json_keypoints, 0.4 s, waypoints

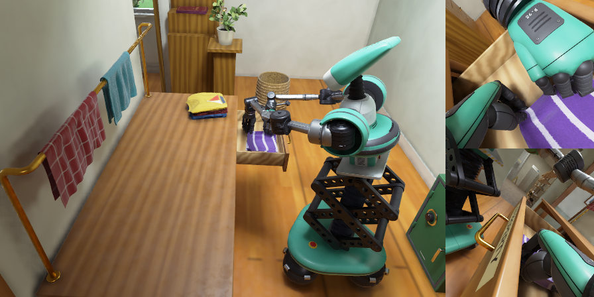R 513 -142 698, -14 28 -95, -44 84 31, 0, tips 14 39 124, 21 50 126, 4 52 126, -13 48 122, -28 49 109. L 625 -84 700, -14 28 -95, -43 84 32, 0, tips 16 -43 124, 24 -52 126, 3 -52 124, -12 -47 122, -27 -49 109. Base. Camera -54 1373 1737, 41 -69 -59, -85 -53 2
{"right": {"points": [529.8, -174.6, 812.0, 517.4, -150.0, 694.8, 508.6, -133.1, 700.9], "thumb": [13.6, 38.6, 124.4], "index": [21.2, 50.5, 125.7], "middle": [3.8, 51.6, 125.7], "ring": [-13.1, 47.6, 122.0], "little": [-27.9, 48.8, 109.3]}, "left": {"points": [641.3, -118.1, 813.4, 620.3, -75.6, 702.7, 628.9, -92.5, 696.4], "thumb": [16.0, -42.5, 124.3], "index": [24.2, -51.7, 126.0], "middle": [3.3, -52.2, 124.5], "ring": [-12.4, -47.0, 121.7], "little": [-27.3, -48.7, 109.5]}, "base": [0.0, 0.0, 0.000]}

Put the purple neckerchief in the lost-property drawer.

{"right": {"points": [531.3, -177.0, 805.7, 521.1, -156.1, 687.5, 512.2, -139.0, 693.0], "thumb": [19.0, 68.7, 110.2], "index": [19.1, 32.8, 117.4], "middle": [4.7, 42.7, 121.2], "ring": [-12.9, 47.7, 121.7], "little": [-27.8, 48.7, 109.3]}, "left": {"points": [643.2, -120.7, 807.0, 624.4, -82.3, 694.4, 633.1, -99.4, 688.9], "thumb": [18.6, -71.8, 109.5], "index": [18.8, -33.7, 117.7], "middle": [4.2, -45.4, 120.9], "ring": [-12.4, -47.5, 121.7], "little": [-27.2, -48.6, 109.5]}, "base": [0.1, 0.0, 0.000]}
